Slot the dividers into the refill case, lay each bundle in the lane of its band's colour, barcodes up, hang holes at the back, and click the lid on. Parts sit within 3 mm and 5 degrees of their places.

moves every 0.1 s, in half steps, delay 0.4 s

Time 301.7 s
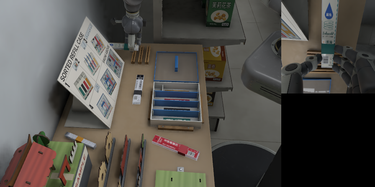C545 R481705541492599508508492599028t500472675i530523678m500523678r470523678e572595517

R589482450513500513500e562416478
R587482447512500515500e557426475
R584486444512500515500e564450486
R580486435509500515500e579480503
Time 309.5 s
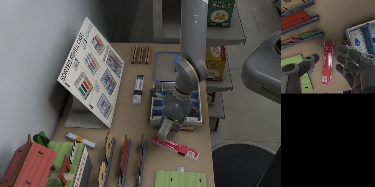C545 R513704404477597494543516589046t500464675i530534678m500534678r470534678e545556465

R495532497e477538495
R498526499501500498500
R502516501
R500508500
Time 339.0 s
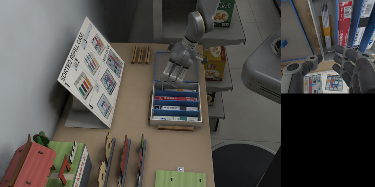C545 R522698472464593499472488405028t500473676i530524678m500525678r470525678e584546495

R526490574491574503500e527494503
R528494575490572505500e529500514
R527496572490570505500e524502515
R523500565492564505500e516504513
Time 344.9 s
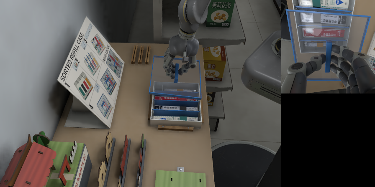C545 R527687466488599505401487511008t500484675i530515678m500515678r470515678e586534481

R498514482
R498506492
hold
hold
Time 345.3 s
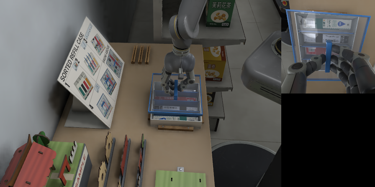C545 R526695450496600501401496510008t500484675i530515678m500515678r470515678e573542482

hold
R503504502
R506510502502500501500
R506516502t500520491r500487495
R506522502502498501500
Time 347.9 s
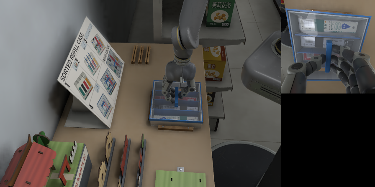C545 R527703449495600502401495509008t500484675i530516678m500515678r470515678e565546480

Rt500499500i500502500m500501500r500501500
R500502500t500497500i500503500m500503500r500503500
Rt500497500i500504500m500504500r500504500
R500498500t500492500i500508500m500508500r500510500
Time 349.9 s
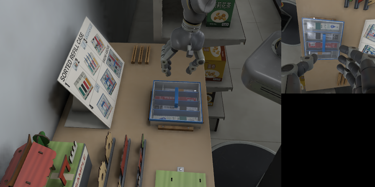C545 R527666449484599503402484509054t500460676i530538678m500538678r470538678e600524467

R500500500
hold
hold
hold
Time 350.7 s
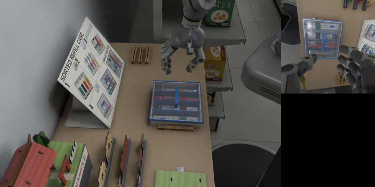C545 R527665449484599503402484509054t500460676i530538678m500538678r470538678e602524468

hold
hold
hold
hold
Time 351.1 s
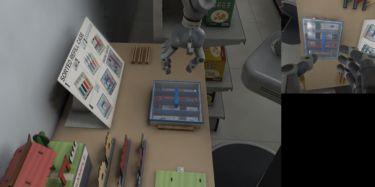C545 R527665449484599503402484509054t500460676i530538678m500538678r470538678e602524468

hold
hold
hold
hold
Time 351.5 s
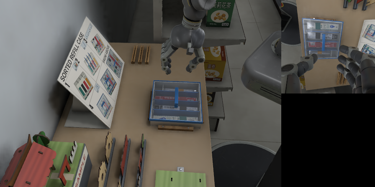C545 R527665449484599503402484509054t500460676i530538678m500538678r470538678e602524468

done
